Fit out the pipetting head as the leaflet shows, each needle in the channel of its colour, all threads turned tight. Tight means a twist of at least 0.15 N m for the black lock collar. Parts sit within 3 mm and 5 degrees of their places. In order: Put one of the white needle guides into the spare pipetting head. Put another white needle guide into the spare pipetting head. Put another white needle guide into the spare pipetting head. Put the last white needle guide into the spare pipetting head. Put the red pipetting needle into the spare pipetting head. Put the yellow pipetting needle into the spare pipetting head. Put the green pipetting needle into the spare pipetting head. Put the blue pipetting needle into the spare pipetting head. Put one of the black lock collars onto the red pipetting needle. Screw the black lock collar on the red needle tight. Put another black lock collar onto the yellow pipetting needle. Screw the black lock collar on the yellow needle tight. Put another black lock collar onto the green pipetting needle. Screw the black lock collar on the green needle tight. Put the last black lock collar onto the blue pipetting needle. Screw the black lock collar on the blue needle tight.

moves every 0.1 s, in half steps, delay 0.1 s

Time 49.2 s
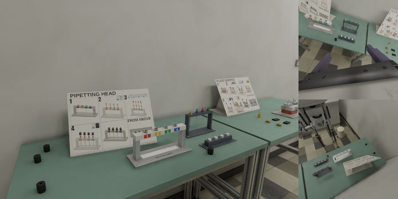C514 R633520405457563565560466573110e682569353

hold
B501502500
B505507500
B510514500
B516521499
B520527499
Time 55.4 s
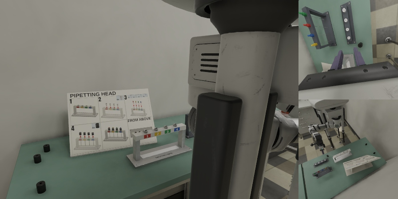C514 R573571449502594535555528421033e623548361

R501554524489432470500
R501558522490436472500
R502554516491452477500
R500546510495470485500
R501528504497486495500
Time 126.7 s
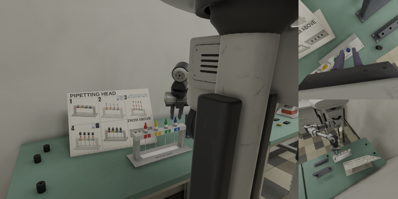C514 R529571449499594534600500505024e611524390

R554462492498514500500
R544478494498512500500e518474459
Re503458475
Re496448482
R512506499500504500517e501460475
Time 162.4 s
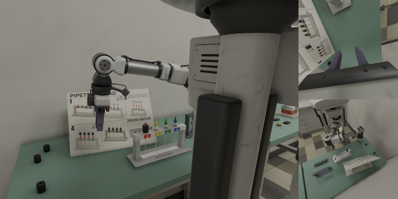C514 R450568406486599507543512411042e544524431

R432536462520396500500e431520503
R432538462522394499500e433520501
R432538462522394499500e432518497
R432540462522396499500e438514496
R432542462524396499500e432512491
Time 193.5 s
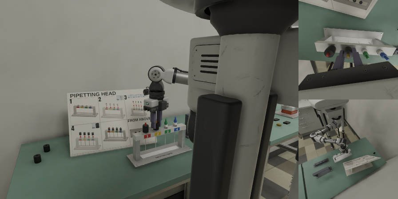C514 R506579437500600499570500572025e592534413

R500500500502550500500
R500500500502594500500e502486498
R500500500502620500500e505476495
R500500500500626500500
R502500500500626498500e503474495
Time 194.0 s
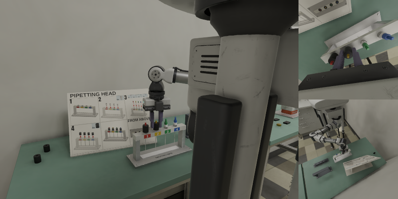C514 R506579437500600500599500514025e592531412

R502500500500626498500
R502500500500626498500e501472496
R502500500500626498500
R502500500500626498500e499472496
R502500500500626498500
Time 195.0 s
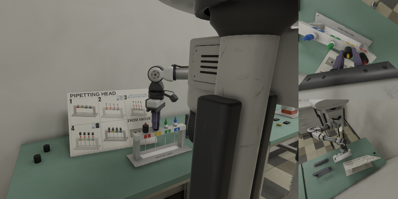C514 R506579437500600500452500413025e592519410

R502500498500626500500
R502502498500626500500e492464492
R500502498500624500500
R500500498500612500500e500498500
R500500498500596500500
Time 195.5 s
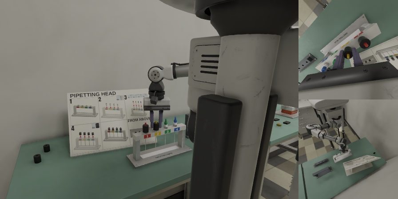C514 R506580437500600500400500503025e591510408

R500500498500576500500
R500500498500558500500
R500500498498532500500
R500500498498514500500
R500500500500500500500
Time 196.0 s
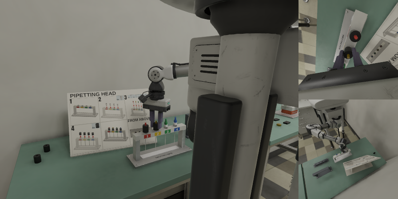C514 R506580437500600499414500551025e591510408

hold
hold
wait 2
R500500500500508500500
R500500500500516500500
R500500500500516500500
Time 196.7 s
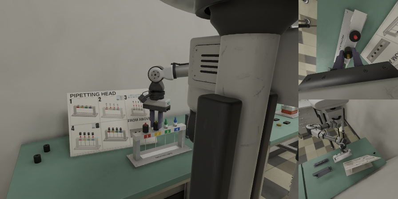C514 R506580437500600499415500553025e591510408

R500500500500500500500
hold
hold
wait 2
R500500500500498500510
hold
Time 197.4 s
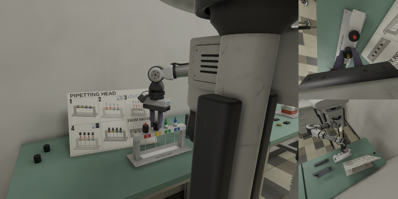C514 R506580437500600499417500555025e591510408

hold
hold
hold
hold
R500476500
R498448498500498500500e502498498
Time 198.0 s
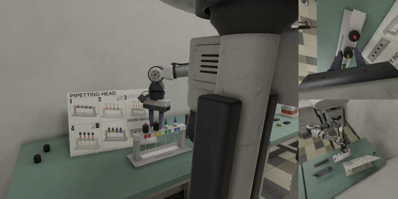C514 R506580437500600499416500555035e591510408

R485420497500484502500e492506508
R466414495500464502500
R438426496505434503500
R414450491507408503507e439502547
R403474489507394505500e428516553
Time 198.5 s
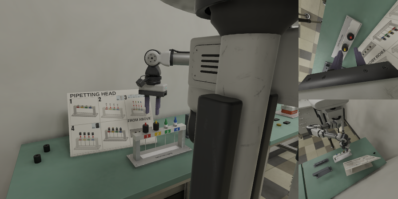C514 R499562437498600501405498533035e587510411

R401492489509392504500e424522552
R402504491509394504500e423526548
R400508492511394504500e420528545
R399514490513394501500e417526539
R401518489515392501500e417524533
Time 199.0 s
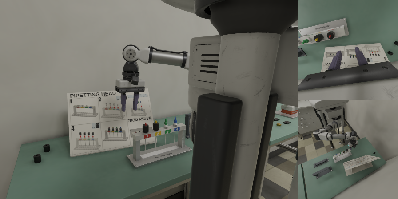C514 R474560434493600504418496443042e568515424

R401522489515392501500e418528529
R401526489516394500500e419530524
R401528489518394500500e416526519
R401530489518394500500e415522513
R402532491520394498500e418520508
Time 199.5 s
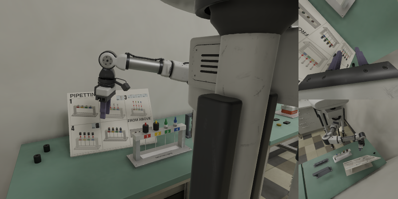C514 R449566431487599508498507400042e546522431

R402534491522396497500e419520504
R399536490522396499500e418520500
R399536490524396497500e419518496
R401540489526394496500e418518492
R401540489526394496500e419516487
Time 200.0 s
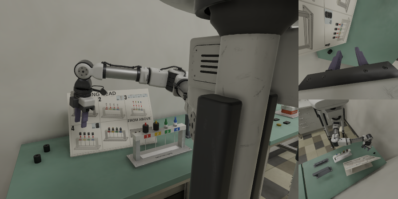C514 R424574429481598511578521442042e524527431

R402542491528396496500e425518484
R402544491530398495500e419518479
R400548492530398495500e419524475
R400550492531398493500e417522469
R404556491531400493500e423526466
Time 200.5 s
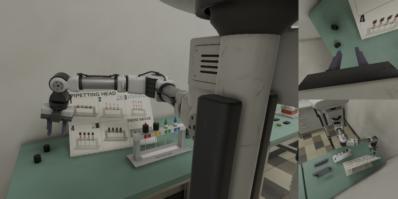C514 R398586426475596513593520532042e503532427

R408558490531406493500e424526462
R429552495526426496500e444522470
R454540496516452498500
R480522500508478500500
hold
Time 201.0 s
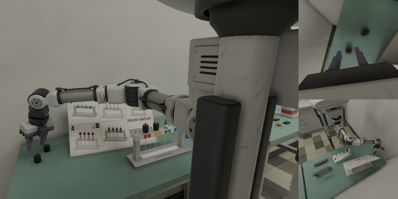C514 R379599424470594515548501588042e486538419

hold
R500500502
R500504502
R504524501
R508544500
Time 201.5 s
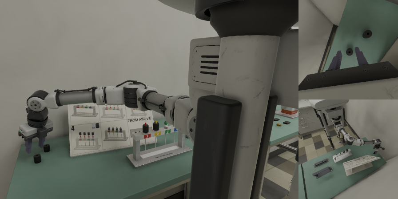C514 R378600424470594516546500589042e486538418

R506552499
R502544500
R500526500
hold
R500500500
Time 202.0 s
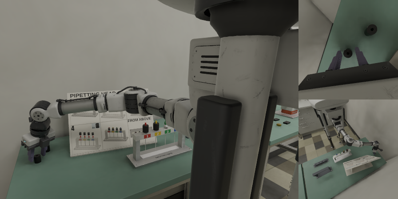C514 R379611424470594516546500589042e486544418

R500500500500500502475
R500500500
hold
hold
hold
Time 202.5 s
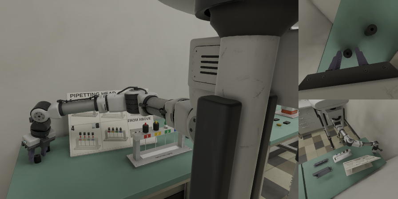C514 R379611424469594516546500589038e487544419

hold
hold
hold
R500474500
R506446499500502500500e503466505
R527420502500506500500e524452517
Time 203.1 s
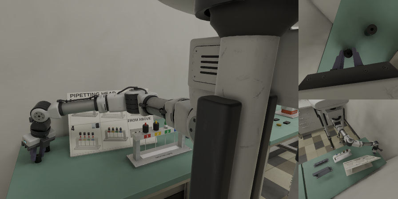C514 R379609424469594516546500589025e487543419

R552412505500508498500e547448526
R576414512500512498500e569446534
R593428514500514498500e586452536
R604438518498516500500e592460535
R609444519500518500500e597464530
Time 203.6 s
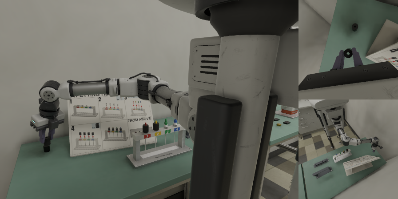C514 R393589426470594519553500585025e500531425

R611450520500518498500e599466523
R613454522500516498500e600468517
R616458523498516498500e605470511
R616460523498518498500e606474505
R616462523500518498500e606476499
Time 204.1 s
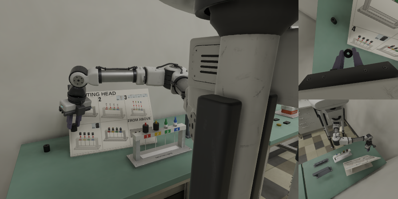C514 R421576431473594523565500576025e526522431

R616464523500518498500e609478492
R618464523500518498500e610480486
R620462522500520498500e608480478
R619464520500520498500e606484472
R619466518500522500500e603486465
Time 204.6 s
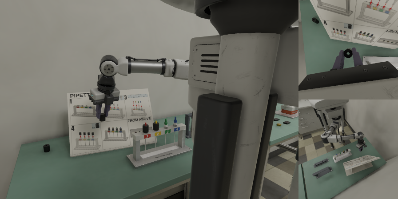C514 R450566437477594527576500565025e554517428

R618464517500524500500e603488458
R620464514498524498500e600490453
R620464512498526498500e595492448
R621468510500530498500e594494442
R623474509500532500500e588496435
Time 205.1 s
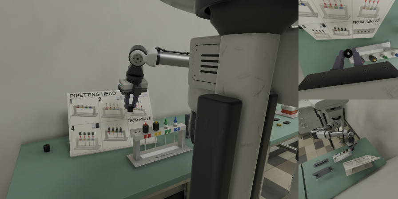C514 R477558440482594530586500550025e580514417

R623480509500532500500e589500429
R622494512500530500500e582510428
R614512513500528498500e573518432
R583536514500520498500e553526451
R549556509500512498500e533532472
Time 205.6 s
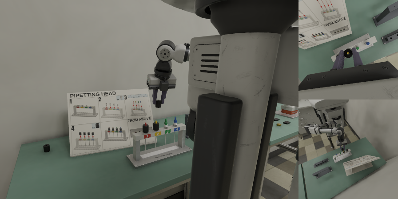C514 R511554443491594534597500523025e601516400

R520562506500506500500e514532491
R507556503e507524496
R500534502e500516502
Re498508502
hold
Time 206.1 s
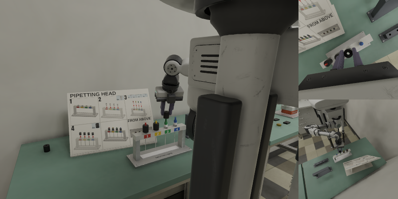C514 R517567445494594534598500517025e606522396

hold
R500502498
R500506498
R502510498
R502512500
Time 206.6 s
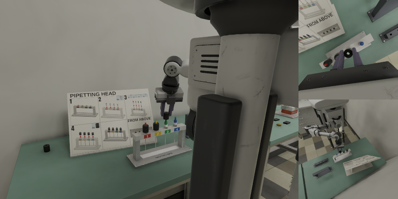C514 R517567444494594534598500518025e606523396

R500512500
R500510500
R500510500
R500510500
R500512500
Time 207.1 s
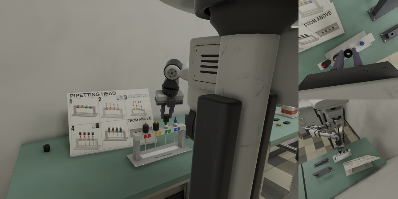C514 R517570444494594534598500518025e606524396

R500512500
R500510502
R500510502
R500510500
R500512498
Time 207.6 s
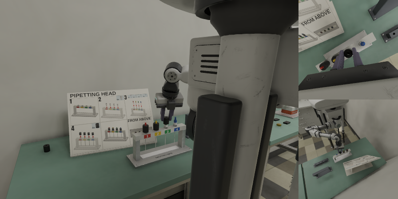C514 R517573444494594534598500518025e607526397

R500512500
R500512500
R500510500
R500510500
R500510500
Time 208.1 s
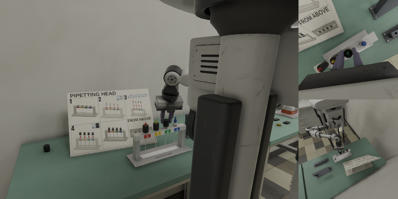C514 R517576444494594534598500518025e607528397

R500512500e498498500
R500500500
hold
hold
hold
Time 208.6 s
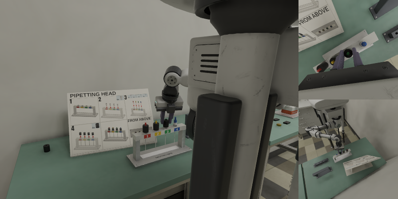C514 R517577444493594534598500518025e607527397

hold
hold
R500500498500500500510
hold
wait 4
R500500500495496497500
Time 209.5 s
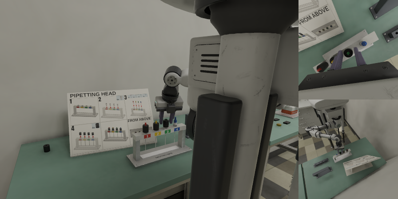C514 R517577444493594534598500518035e607527397

R500504500484486491500
R500506498473476488500
R502506498468466487500
R502506498468458487500
R502506498469448489500
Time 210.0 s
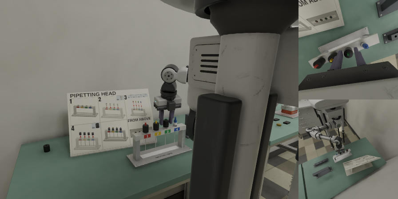C514 R517578444497599516593497536035e603526401

R500504498474450492500
R500502498485468495500
hold
hold
hold
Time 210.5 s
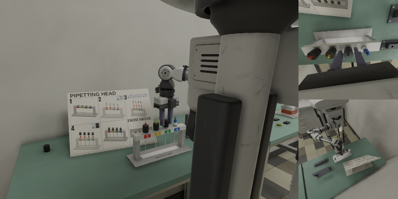C514 R517578443500600500579500561035e599528406

hold
R498500502500500500482
hold
hold
hold
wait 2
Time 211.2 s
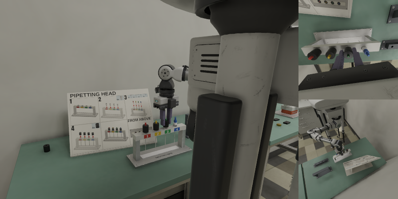C514 R517578444500600500579500561026e599528406

R500500498500508500500
R500500498500550500500e500488498
R500500498500596500500
R500500498500622500500e499476496
R500500498500628502500
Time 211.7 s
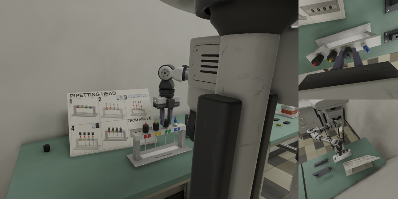C514 R517578444500600500595500532025e599526406

R500500498502628500500e499470494
R498500498502628500500e499468494
R498500498500628500500e497466495
R498500498500628500500
R498500498500628500500e495468495
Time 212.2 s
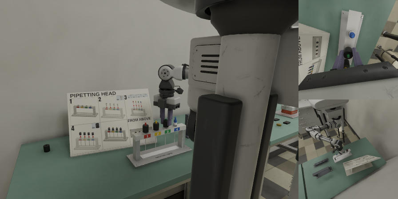C514 R517579444501600500571500429025e598519404

R498500498502628502500
R498500498502628502500e494464491
R496500499502628500500
R496500501500628500500
R496500501502630502500e500498500
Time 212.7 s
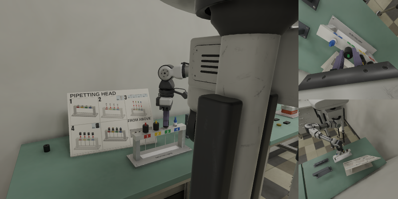C514 R518579444501600500468500405025e597511403

R496500501502630502500
R496500501502624502500e500500500
R498500500500594500500e502510502
R498500500500564500500
R498500500502548500500
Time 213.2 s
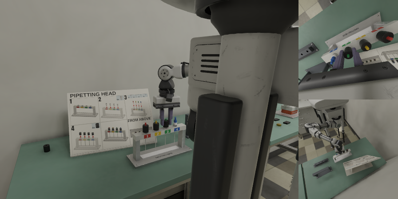C514 R517579443501600499402501480025e597511403

R498500500502544500500
R498500500500542500500
R498500500500542500500
R498500500500544500500
R498500500500544500500
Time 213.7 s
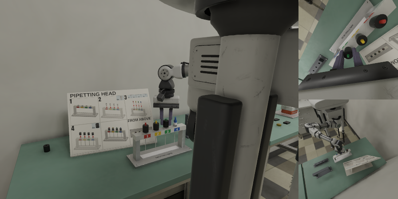C514 R517579443501600499402501519025e597510402

R498500500502542500500e501510504
R498500500502542500500
R498500500500542500500
R498500500500548500500
R498500500500576500500
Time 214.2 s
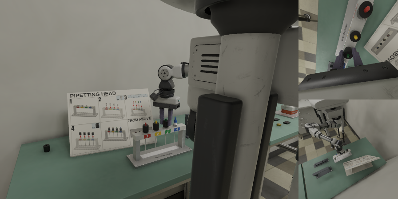C514 R517579444501600499415501553025e597510403

R498500500500598502510e504512501
R498500500502574500500
R498500500500532500500
hold
R500500500500492502500
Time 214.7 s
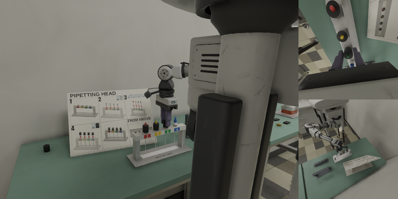C514 R517579444501600499457501590035e597511403

R502500502500450500500
R502500500500406500500
R500500500500380500500e506536507
R500500500500374500500
R500500500500372500500e500530508
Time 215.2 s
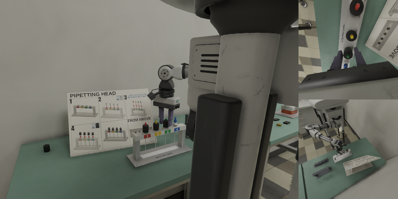C514 R517579444500600499416500555035e598516404

R500502500500372498500
R500500500500372498500e501522506
R500500500500378500500
R502500500498406500500
R500502500498438500500e500510502
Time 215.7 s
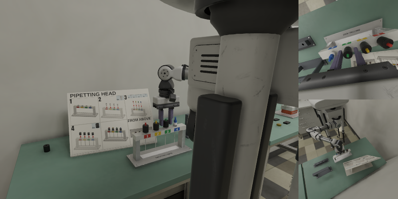C514 R517579444501600500414501449035e599524405

R500500502500454498500
R500500500500458500500
R500500500500458500500
R500500500500454500500
R500500500500426500500e498510502
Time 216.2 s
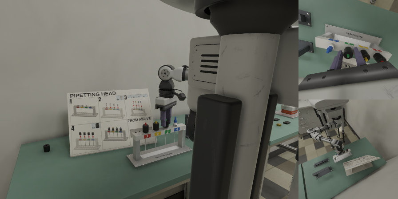C514 R517579444500600499446500416035e599527406

R500500500500396500500
R500500500500378500500e500516502
R500500500500372500500
R500500500500372500500e498514502
R500500500500372500500
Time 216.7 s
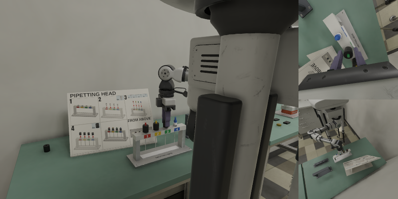C514 R517579444500600500531500405035e599531406

R500500500500374500500e498516502
R500500500500374500500
R500500500500374498500e500494500
R500500500500372500500e503478495
R500500500500372500500e500484498
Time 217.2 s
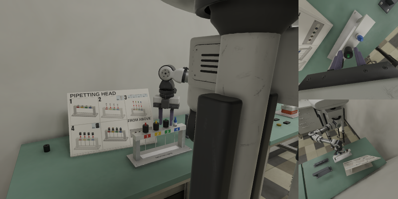C514 R517579444500600500599500486035e599534407

R500500500500382500500
R500500500500422500500e497508503
R500500500
hold
hold
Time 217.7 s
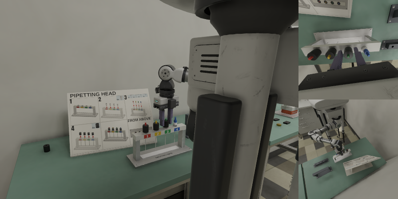C514 R517579444500600500579500561035e599533407

R500500500500500500482
hold
R500500500
hold
hold
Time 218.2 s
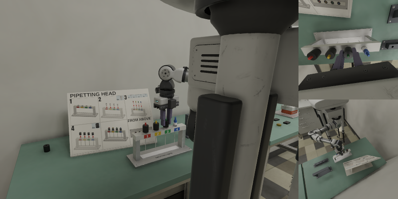C514 R517579444500600500579500561025e599533406

hold
R500500500500526500492
R500500500500574500500e502486498
R500500500500612500500
R500500500500626500500e500482498
R500500500500626500500e498480498
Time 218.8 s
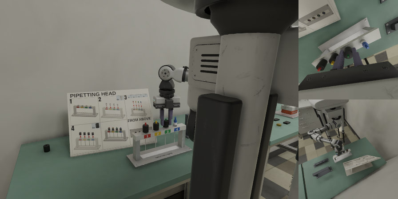C514 R517579444500600500599500510025e599531406

R500500500502626500500
R500500500502628500500e501476496
R498500500500628500500
R498500500502628500500e501474496
R498500500502626500500e497472497
